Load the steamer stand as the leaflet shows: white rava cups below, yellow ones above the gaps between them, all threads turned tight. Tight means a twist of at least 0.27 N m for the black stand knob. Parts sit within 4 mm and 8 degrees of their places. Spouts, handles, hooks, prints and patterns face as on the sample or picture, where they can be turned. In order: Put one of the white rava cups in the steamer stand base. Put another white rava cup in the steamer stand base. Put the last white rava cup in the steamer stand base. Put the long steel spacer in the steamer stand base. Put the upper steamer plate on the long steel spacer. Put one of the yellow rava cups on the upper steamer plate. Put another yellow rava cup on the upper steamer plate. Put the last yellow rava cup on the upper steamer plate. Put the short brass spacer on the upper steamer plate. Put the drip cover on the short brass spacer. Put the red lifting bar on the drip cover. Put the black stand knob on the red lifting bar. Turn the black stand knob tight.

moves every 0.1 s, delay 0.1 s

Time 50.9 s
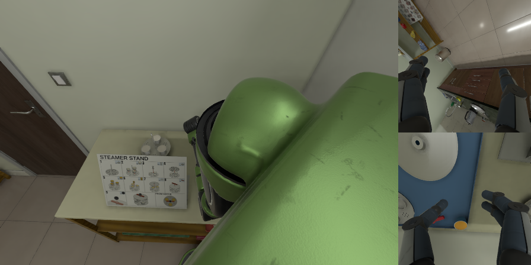C549 R516702387498600501401499486063t500460645i512539647m488540647e516660300 L321677165442581498566546441126t500575645i512426647m488426647e424652184 E440549

R573503479500508499500
R573503479500508499500
R573504479499507499500
R572503480499507499500
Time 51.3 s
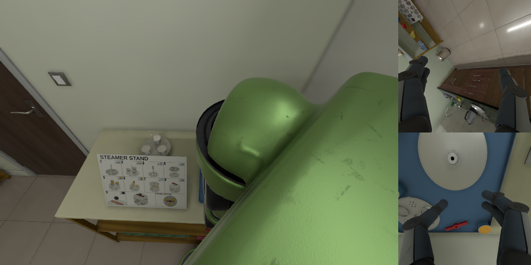C549 R538703381499600501400499494063t500460645i512539647m488540647e519661294 L321677165442581498566546441126t500575645i512426647m488426647e423652184 E440549

R572503480499507499500
R572503479500507499500
R573504479500507499500
R573503479500507499500
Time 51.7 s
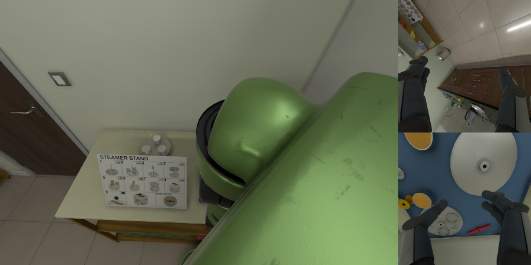C549 R558704376499600500400499501063t500460645i512539647m488540647e520661293 L321677165442581498566546441126t500575645i512426647m488426647e423652184 E440549

R573503479500506499500
R573504479500506499500
R572505480500506499500
R570507480500506499500
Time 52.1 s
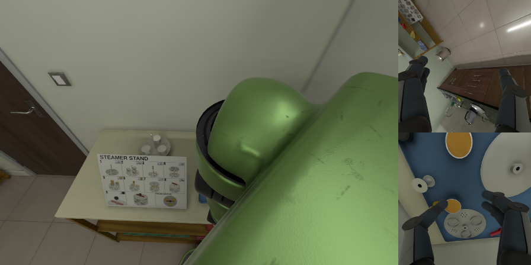C549 R583705369499600500400499509063t500460645i512539647m488540647e525660297 L321677165442581498566546441126t500575645i512426647m488426647e423652184 E440549

R564509482
R555511484500504499500
R541513488
R527513492
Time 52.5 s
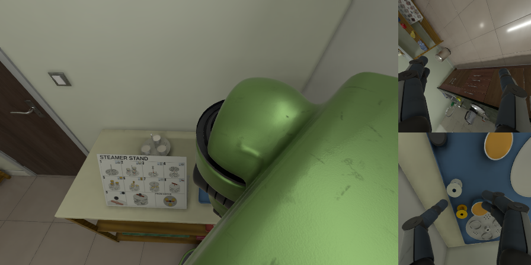C549 R602708364499600500401499514063t500460645i512539647m488540647e532659300 L321677165442581498566546441126t500575645i512426647m488426647e423652184 E440549

R514509495
R507505497
hold
hold
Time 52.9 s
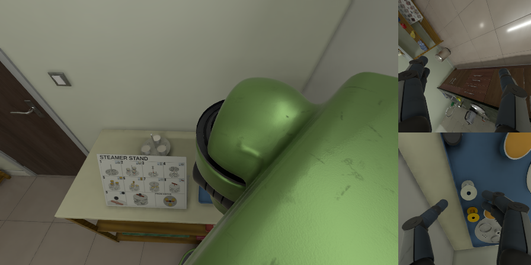C549 R607711363500600500401500515063t500460645i512539647m488540647e533658301 L321677165442581498566546441126t500575645i512426647m488426647e423652184 E440549

hold
hold
hold
R500500500
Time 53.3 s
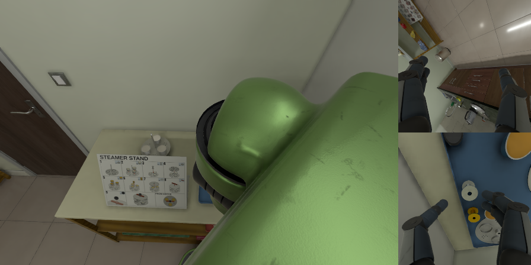C549 R608711363500600500401500515063t500460645i512539647m488540647e533658301 L321677165442581498566546441126t500575645i512426647m488426647e423652184 E440549

R500501500
hold
hold
hold
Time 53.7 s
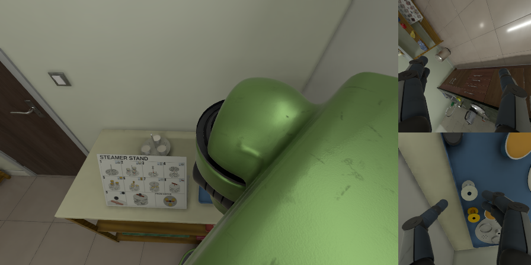C549 R607711363500600500401500515063t500460645i512539647m488540647e533658301 L321677165442581498566546441126t500575645i512426647m488426647e423652184 E440549

R497504499t500504500i500496500m500496500
R493509499t500505500i500495500m500495500
R492515499t500505500i500495500m500495500
R494519499t500505500i500495500m500495500
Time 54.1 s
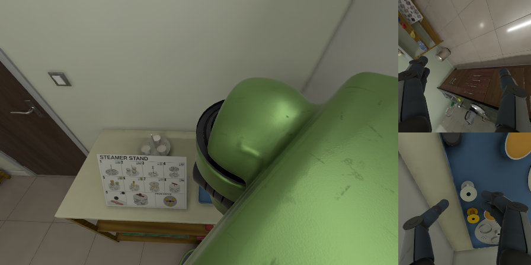C549 R606713363500600500401500515056t500463645i512536647m488536647e532659300 L321677165442581498566546441126t500575645i512426647m488426647e423652184 E440549

R497518499t500505500i500495500m500495500
R499515499t500505500i500495500m500495500
R500509499t500505500i500495500m500495500
R501505499t500505500i500495500m500494500
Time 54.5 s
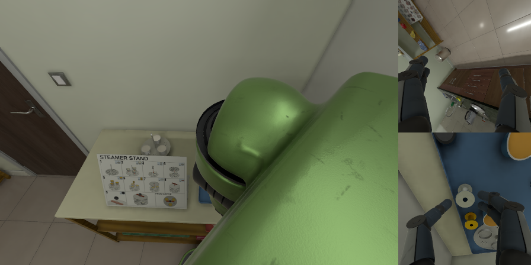C549 R605718363500600500401500515046t500468645i512531647m488531647e531659300 L321677165442581498566546441126t500575645i512426647m488426647e423652184 E440549

Rt500505500i500495500m500494500
Rt500505500i500495500m500494500
Rt500504500i500495500m500494500
Rt500504500i500495500m500494500
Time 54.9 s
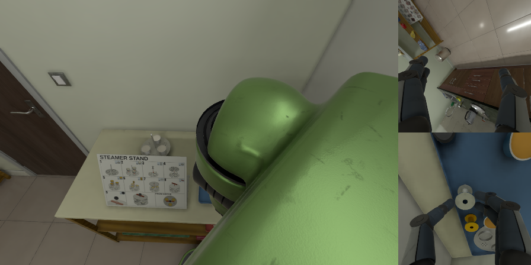C549 R605719363500600500401500515032t500475645i512525647m488524647e531659300 L321677165442581498566546441126t500575645i512426647m488426647e423652184 E440549

Rt500499500i500495500m500499500
Rt500504499i500497499m500497499
Rt500508497i500495498m500494497
Rt500511497i500495498m500493498
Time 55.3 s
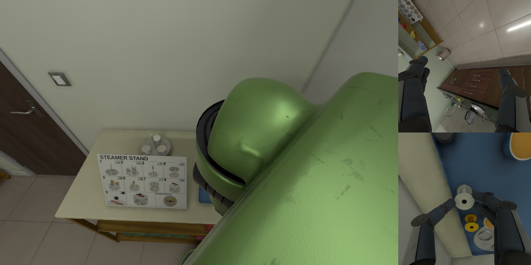C549 R605719363500600500401500515030t500475645i512522647m488522647e531659300 L321677165442581498566546441126t500575645i512426647m488426647e423652184 E440549

Rt500508498m500495499
hold
R500499499m500494498
R501493499
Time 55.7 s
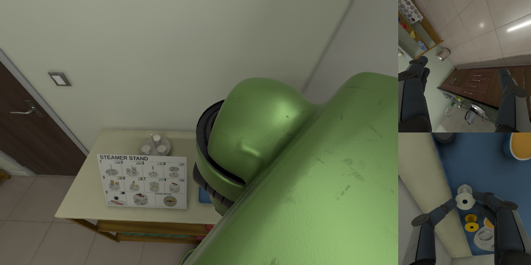C549 R605719363500600500401500515029t500477645i512523647m488522647e531659300 L321677165442581498566546441126t500575645i512426647m488426647e423652184 E440549

R500486500
R493477503500499500500
R482471505500498500500i500494498
R465469510500496500500t500508498m500494498
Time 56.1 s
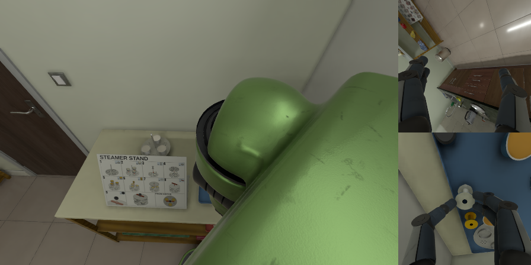C549 R604715363500600500401500514028t500477645i512523647m488522646e530659299 L321677165442581498566546441126t500575645i512426647m488426647e423652184 E440549

R450471515500493500500t500509497i500493498m500493498
R438475518500491501500t500510497i500493498m500492498
R433478520500490501500
R431481520500489501500
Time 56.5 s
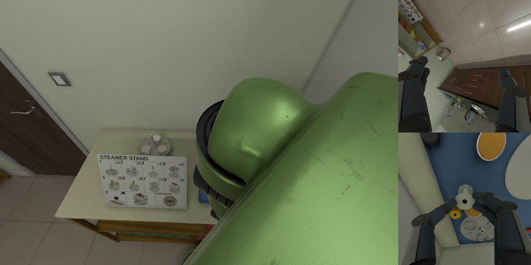C549 R588706368501600500400501507028t500477645i512522646m488521646e524660296 L321677165442581498566546441126t500575645i512426647m488426647e423652184 E440549

R430483521500488501500
R429484520500487501500
R429484521500487501500
R429484520500486501500
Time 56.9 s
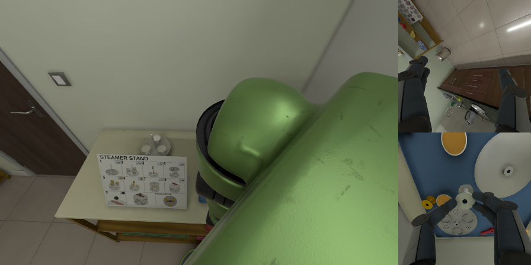C549 R569701373501600500400501496028t500477645i512522646m488521646e522661293 L321677165442581498566546441126t500575645i512426647m488426647e423652184 E440549

R429484521500486501500
R429483521500485501500
R429483521500485501500
R430483521500485501500
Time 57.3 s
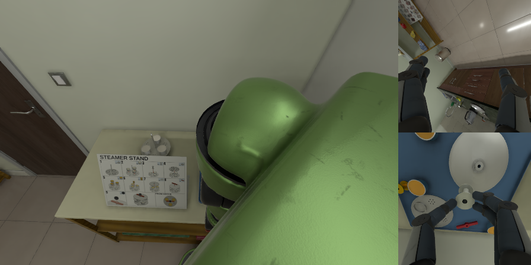C549 R544696381501600500402501479028t500477645i512522646m488521646e519661294 L321677165442581498566546441126t500575645i512426647m488426647e423652184 E440549

R430484521500485501500
R430484521500485501500t500507498i500494498m500494498
R429484521500484501500t500504499i500495499m500495499
R431484521500485501500t500498503i500500502m500500502
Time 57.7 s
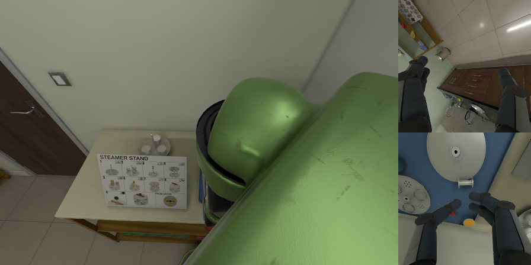C549 R522691387501600500407501464010t500487642i512515644m488513644e516660300 L321677165442581498566546441126t500575645i512426647m488426647e423652184 E440549

R449488515500488501500t500497504i500501503m500501503
Rt500499503i500500502m500499502
R489497503t500503501i500497501m500496501
Rt500505500i500495500m500495500
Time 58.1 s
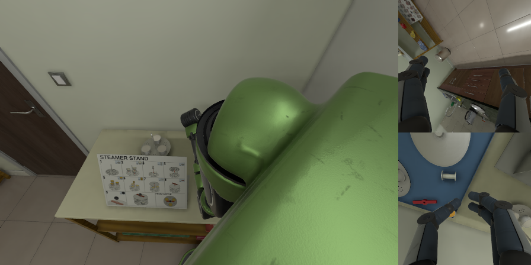C549 R507687391500600500412500453011t500486645i512515647m488513647e513659304 L321677165442581498566546441126t500575645i512426647m488426647e424652184 E440549

Rt500505500i500495500m500494500
Rt500505500i500494500m500494500
Rt500500501i500501500m500501500
R500501502501502501500t500488500i500510500m500513500
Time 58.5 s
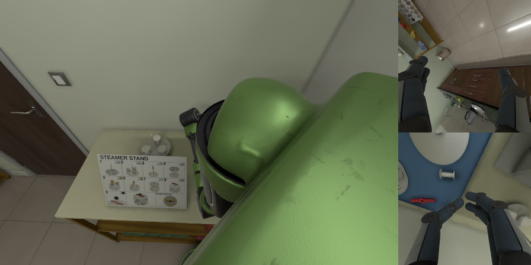C549 R506687392500600500412500452000t500491645i512509647m488507647e513659305 L321677165442581498566546441126t500575645i512426647m488426647e423652184 E440549

R499502505503506504500t500480500i500519500m500522500
R497504510506511508500
R494505515509517512500t500490500
R493506521512523516500
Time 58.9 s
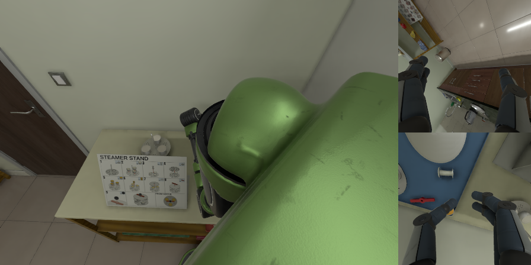C549 R505688394495600504409497458035t500473646i512525647m488526647e513659305 L321677165442581498566546441126t500575645i512426647m488426647e424652184 E440549

R493506526514528518500
R495505529515531520500
R497504530515532520500
R500503529514533520500
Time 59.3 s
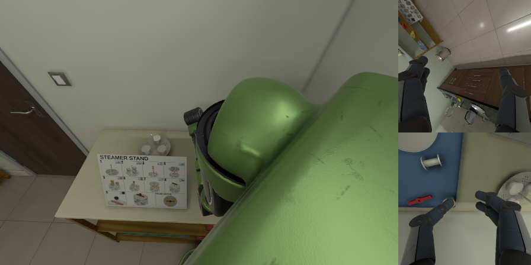C549 R502690401482596519403485481040t500471646i512528647m488528647e514658306 L321677165442581498566546441126t500575645i512426647m488426647e424652184 E440549

R502501529513534520500
R506500528512535520500
R509500527511535519500
R512500525511536519500
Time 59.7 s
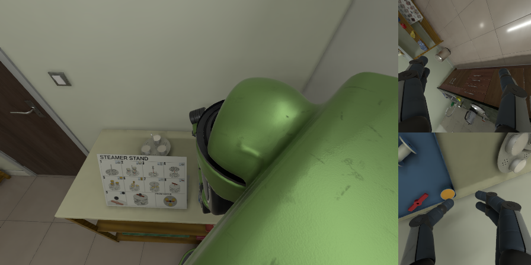C549 R502690411472587541407465512040t500471646i512528647m488528647e515658308 L321677165442581498566546441126t500575645i512426647m488426647e424652184 E440549

R515500524510536519500
R518499522509537519500
R521499521508537518500
R523500518507537518500
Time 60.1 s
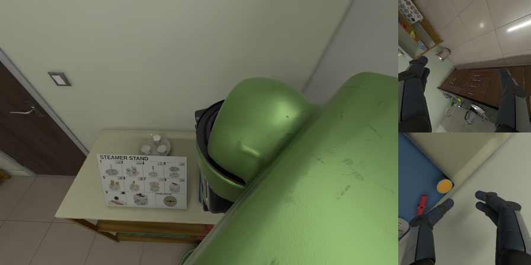C549 R506690419475576560427445540040t500471646i512528647m488528647e516658309 L321677165442581498566546441126t500575645i512426647m488426647e424652184 E440549

R525501516506537518500
R526503513505537518500
R528504510504538517500
R529505507503538517500
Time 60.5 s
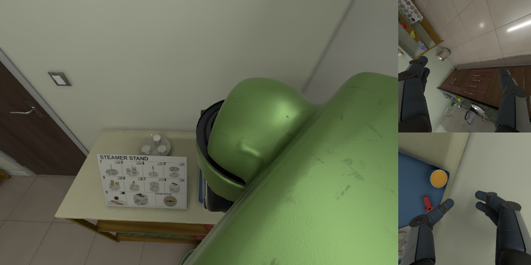C549 R514691426490567573464429561040t500471646i512528647m488528647e517657311 L321677165442581498566546441126t500575645i512426647m488426647e424652184 E440549

R530506504502538517500
R530507501501538517500
R530508499500538517500
R529509496499538516500
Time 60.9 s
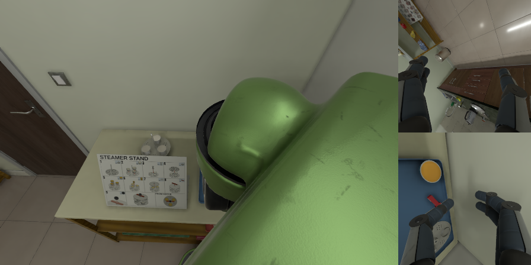C549 R523692427507566575499425566040t500471646i512528647m488528647e519657312 L321677165442581498566546441126t500575645i512426647m488426647e423652184 E440549

R528510494499538516500
R527511491498538516500
R526513488497539516500
R524514485496539516500
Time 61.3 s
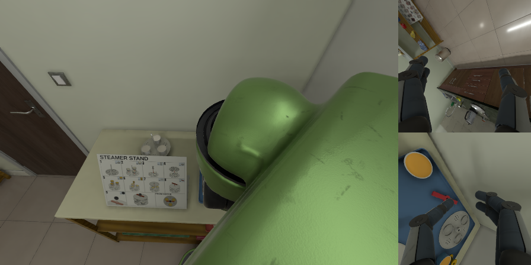C549 R533696426526570566543430557040t500471646i512528647m488528647e520656313 L321677165442581498566546441126t500575645i512426647m488426647e423652184 E440549

R522514483495538516500
R519515481494538516500
R517514480493538516500
R513514479493537517500
